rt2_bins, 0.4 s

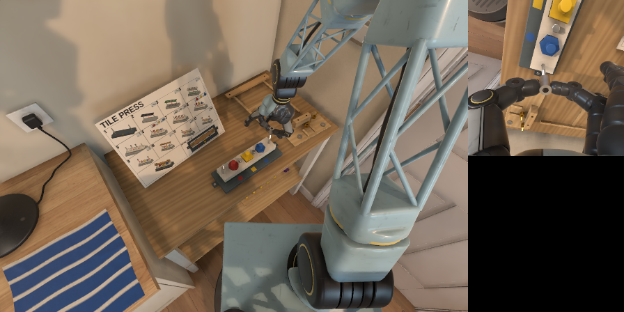R 559 73 937, 4 4 -100, 60 80 6, 12, tips 0 -20 158, 30 94 176, 0 15 159, -30 97 176. Base. Head 1 59. Camera 8 205 1647, 52 1 -85, 2 -100 0

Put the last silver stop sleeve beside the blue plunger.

0 128 128 123 128 128 128 255 128 128 128 128 128 128 128 128 128 128 128 128 128 128 128 128 128
